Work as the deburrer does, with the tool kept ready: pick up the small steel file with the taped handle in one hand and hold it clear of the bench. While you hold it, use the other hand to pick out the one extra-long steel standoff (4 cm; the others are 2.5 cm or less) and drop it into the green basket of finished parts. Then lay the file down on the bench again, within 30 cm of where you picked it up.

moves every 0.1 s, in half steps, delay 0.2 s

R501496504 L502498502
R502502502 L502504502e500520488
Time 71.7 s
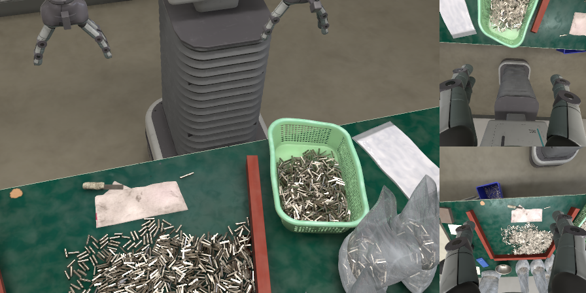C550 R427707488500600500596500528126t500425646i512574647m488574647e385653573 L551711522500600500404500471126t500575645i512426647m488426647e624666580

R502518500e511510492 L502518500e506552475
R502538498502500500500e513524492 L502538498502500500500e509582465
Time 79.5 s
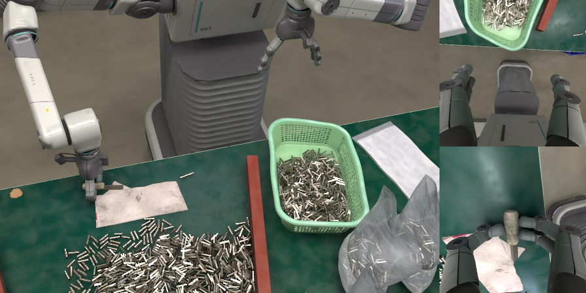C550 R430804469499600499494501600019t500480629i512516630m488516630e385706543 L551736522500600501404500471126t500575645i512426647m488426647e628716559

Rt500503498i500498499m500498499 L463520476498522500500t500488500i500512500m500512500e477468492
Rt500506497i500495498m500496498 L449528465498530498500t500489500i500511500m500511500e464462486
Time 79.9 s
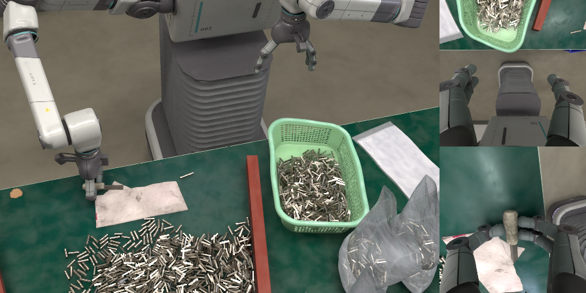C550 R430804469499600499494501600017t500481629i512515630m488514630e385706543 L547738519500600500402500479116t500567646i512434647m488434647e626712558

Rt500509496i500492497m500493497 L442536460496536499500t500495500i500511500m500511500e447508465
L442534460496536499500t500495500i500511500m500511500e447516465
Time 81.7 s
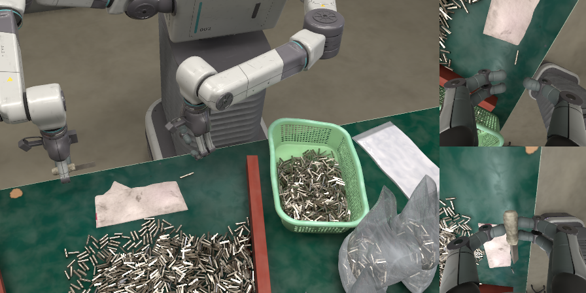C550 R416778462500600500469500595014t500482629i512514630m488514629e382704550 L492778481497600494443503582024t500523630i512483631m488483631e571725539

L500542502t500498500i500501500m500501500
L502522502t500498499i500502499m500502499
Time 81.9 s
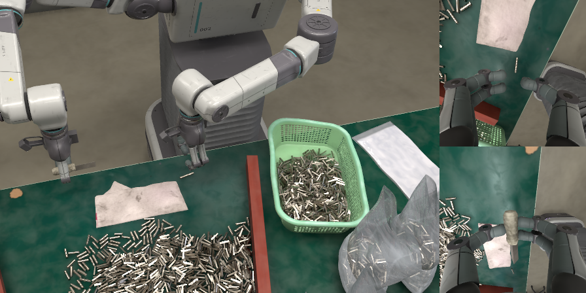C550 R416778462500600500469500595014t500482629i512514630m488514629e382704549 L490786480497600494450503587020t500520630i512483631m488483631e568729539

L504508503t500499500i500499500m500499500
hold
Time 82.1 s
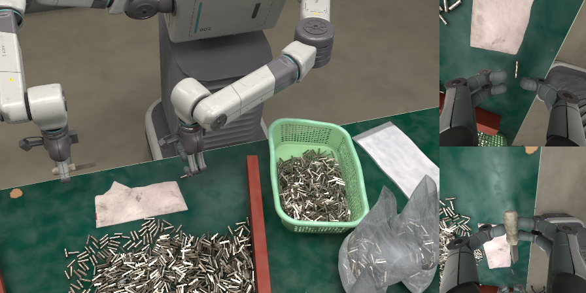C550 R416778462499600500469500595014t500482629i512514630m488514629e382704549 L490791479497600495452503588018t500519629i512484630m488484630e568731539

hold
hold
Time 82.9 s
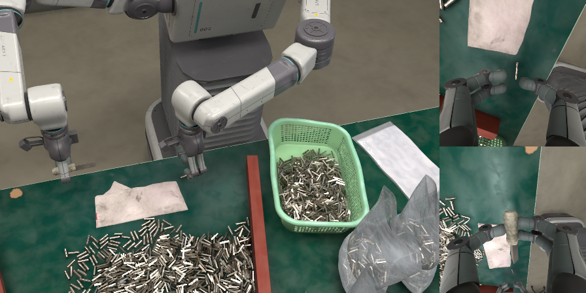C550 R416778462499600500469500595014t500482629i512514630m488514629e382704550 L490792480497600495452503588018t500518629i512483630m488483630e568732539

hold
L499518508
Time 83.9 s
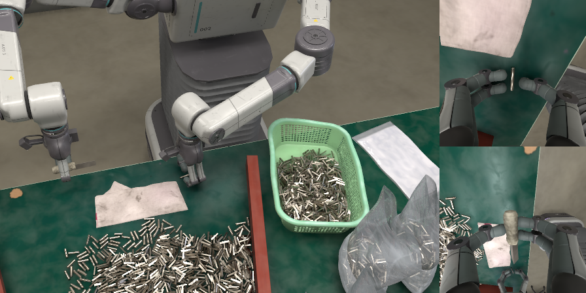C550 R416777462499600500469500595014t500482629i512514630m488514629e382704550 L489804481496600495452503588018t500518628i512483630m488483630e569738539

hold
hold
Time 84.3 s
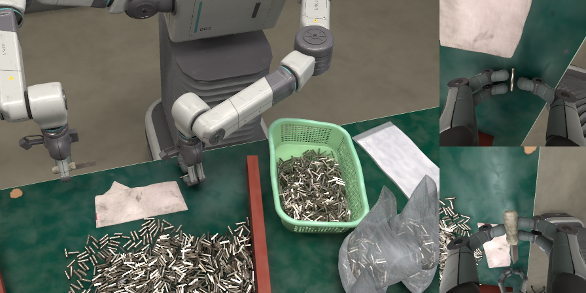C550 R416777462499600500469500595014t500482629i512514630m488514629e382704550 L489804481497600495452503588011t500515628i512487630m488486629e569738539

Lt500498501i500505500m500504501
Lt500497501i500505500m500504501
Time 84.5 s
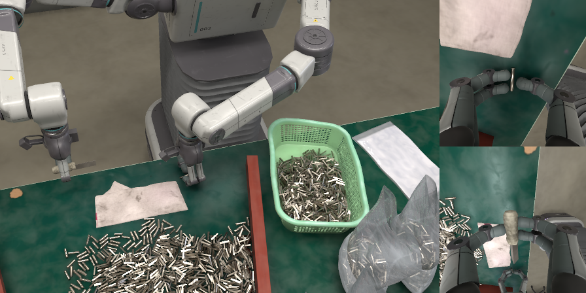C550 R416777462499600500469500595014t500482629i512514630m488514629e382704550 L489804481497600495452503588008t500514628i512489630m488487629e569738539

Li500504500
Lt500497501m500503501
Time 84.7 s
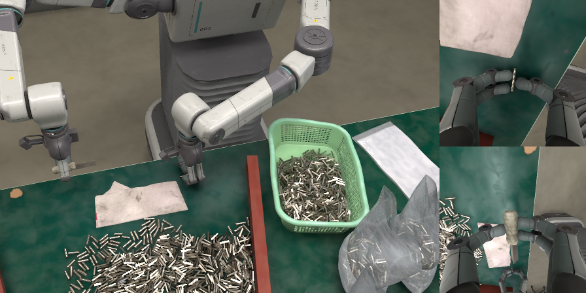C550 R416777462499600500469500595014t500482629i512514630m488514629e382704550 L489804481497600495452503588005t500513628i512492630m488489629e569738539

Lt500502501i500499500m500504501
Lt500501500i500501499m500500501
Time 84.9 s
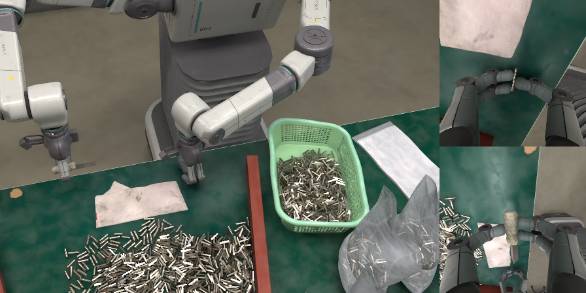C550 R416777462499600500469500595014t500482629i512514630m488514629e382704550 L489804481497600495452503588002t500511628i512494631m488491629e569738539

Lt500498499i500503498m500501499
L501502504m500499500
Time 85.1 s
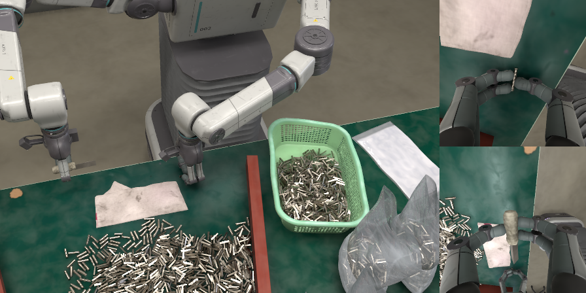C550 R416777462499600500469500595014t500482629i512514630m488514629e382704550 L489804481497600495452503588002t500512628i512494630m488492630e569738539

L501494504i500502500m500500501
L501488504
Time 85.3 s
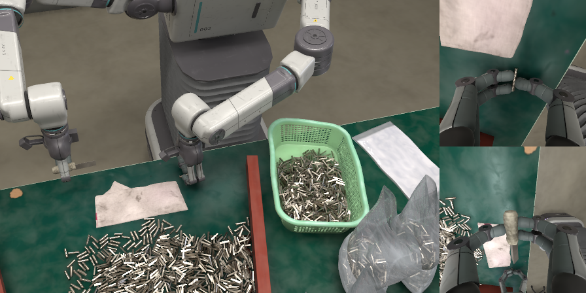C550 R416777462499600500469500595014t500482629i512514630m488514629e382704550 L489804481497600495452503588001t500512628i512494630m488492629e569738539

L502482502
L502474502i500503499m500502499
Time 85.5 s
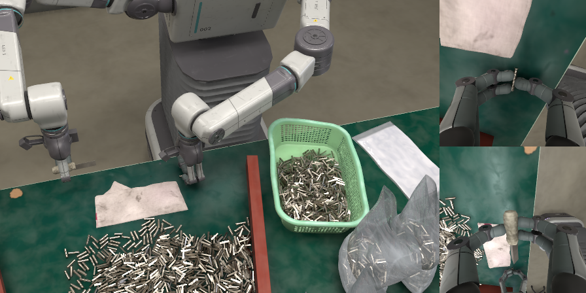C550 R416777462499600500469500595014t500482629i512514630m488514629e382704550 L489804481497600495452503588001t500511628i512494630m488491630e569738539

L503466505t500497499m500503499
L501458504
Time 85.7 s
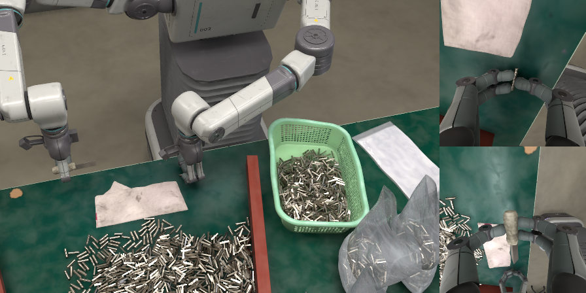C550 R416777462499600500469500595014t500482629i512514630m488514629e382704550 L489802481497600495452503588001t500511629i512494631m488491630e569737539

L502454502
L502460502
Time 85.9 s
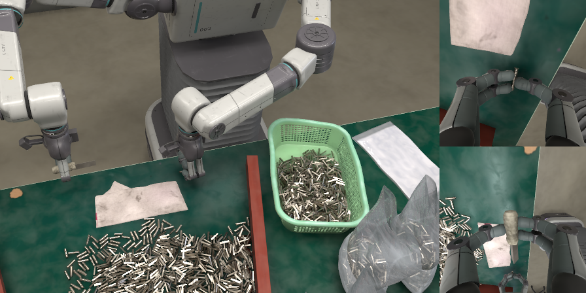C550 R416777462499600500469500595014t500482629i512514630m488514629e382704550 L490799482497600495452503588001t500511629i512495631m488492630e569736538

L502478502500502500500
hold
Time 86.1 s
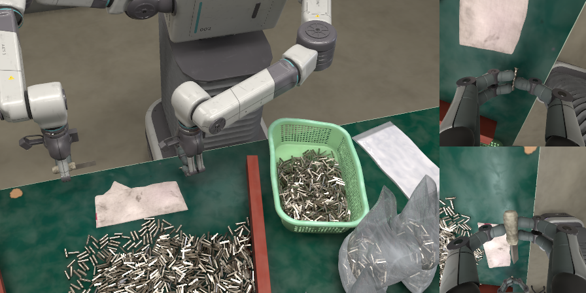C550 R416777462499600500469500595014t500482629i512514630m488514629e382704550 L489794481497600494452503588000t500511629i512495631m488492630e569733539

L502498502
hold
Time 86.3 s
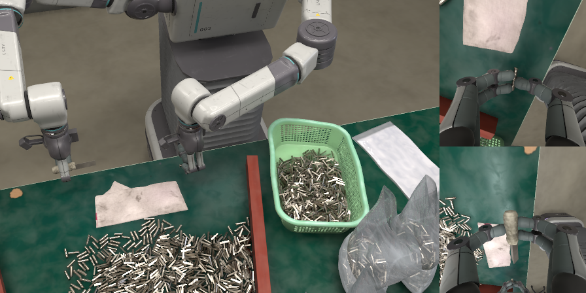C550 R416777462500600500469500595014t500482629i512514630m488514629e382704550 L489793481497600495453503588000t500511629i512495631m488492630e569732539

hold
L512470502
L524444502
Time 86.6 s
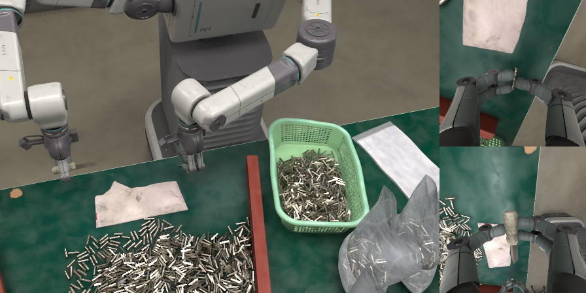C550 R416777462499600500469500595014t500482629i512514630m488514629e382704550 L489793481497600495453503588000t500511629i512495631m488492630e569732539

R501496504 L542424501
L559420499
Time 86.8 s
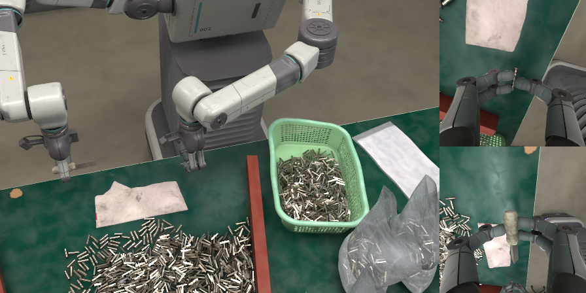C550 R416777462500600500469500595014t500482629i512514630m488514629e382704550 L491789481497600494453503588000t500511629i512495631m488492630e570731539

L582430497
L594448497
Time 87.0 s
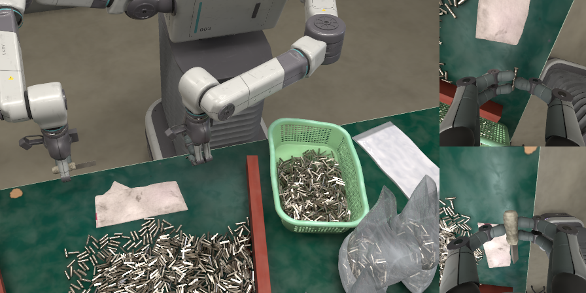C550 R416777462500600500469500595014t500482629i512514630m488514629e382704550 L496781481497600494453503588000t500511629i512495631m488492630e574728539

L604466495
L608478495
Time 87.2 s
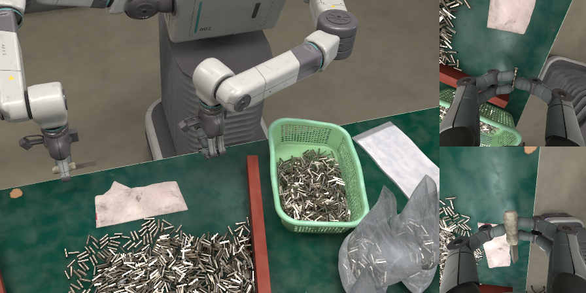C550 R416777462500600500469500595014t500482629i512514630m488514629e382704550 L504775481496600494453503588000t500511629i512495631m488492630e580724539

L612490496
L610496495
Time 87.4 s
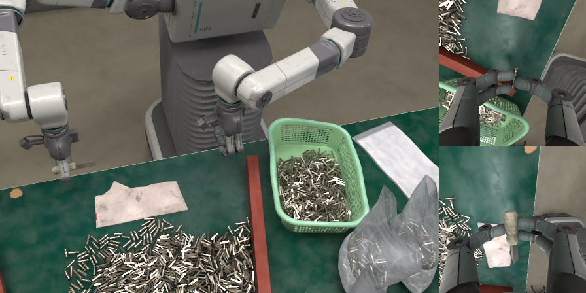C550 R416777462500600500469500595014t500482629i512514630m488514629e382704550 L515772480496600494453503588000t500511629i512495631m488492630e589723540

L608498495
L612498496
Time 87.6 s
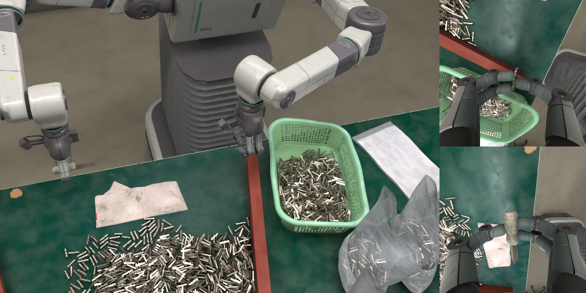C550 R416777462500600500469500595014t500482629i512514630m488514629e382704550 L527771479496600494453503588000t500511629i512495631m488492630e599723542

L612500496
L610504495
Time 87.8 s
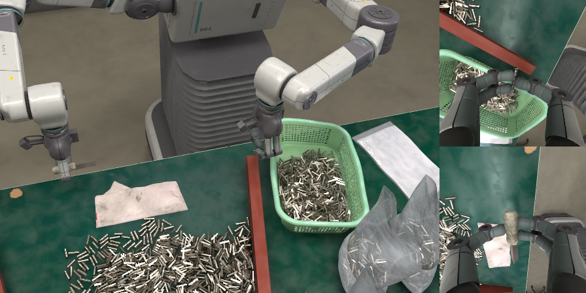C550 R416777462500600500469500595014t500482629i512514630m488514629e382704550 L538771478496600494453503588000t500511629i512495631m488492630e607723545

L606514495
L602528496
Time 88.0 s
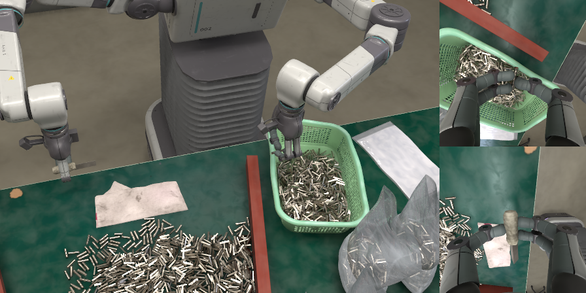C550 R416777462500600500469500595014t500482629i512514630m488514629e382704550 L550772477496600494453503588000t500511629i512495631m488492630e615724549

L585546498
L565556498
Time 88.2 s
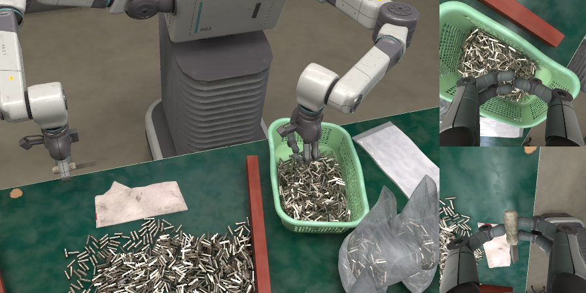C550 R416777462500600500469500595014t500482629i512514630m488514629e382704550 L561774477496600494453503588000t500511629i512495631m488492630e621725552

L542558501
L524548502
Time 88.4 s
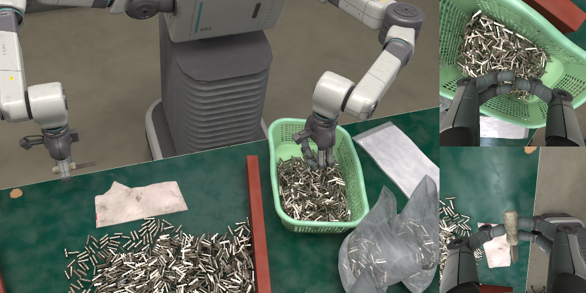C550 R416777462499600500469500595014t500482629i512514630m488514629e382704550 L570779476496600495453503588000t500511629i512495631m488492630e626728555

Ri500492496m500494498 L512528502
hold
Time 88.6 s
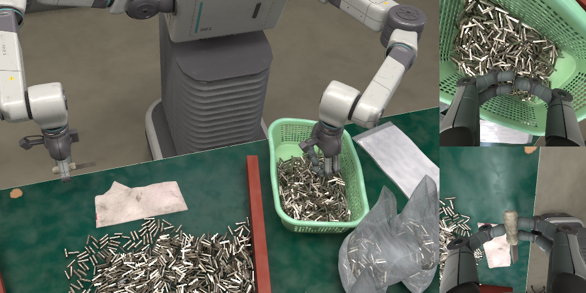C550 R416777462499600500469500595014t500482629i512514630m488514629e382704550 L573786476496600495453503588000t500511629i512495631m488492630e629731557

hold
hold
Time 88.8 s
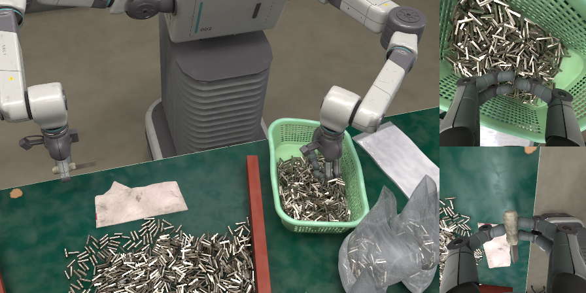C550 R416777462500600500469500595014t500482629i512514630m488514630e382704550 L574788476496600495453503588000t500511629i512495631m488492630e629733557

Lt500498499i500501500m500501500
L502496502t500499500i500501500m500501500
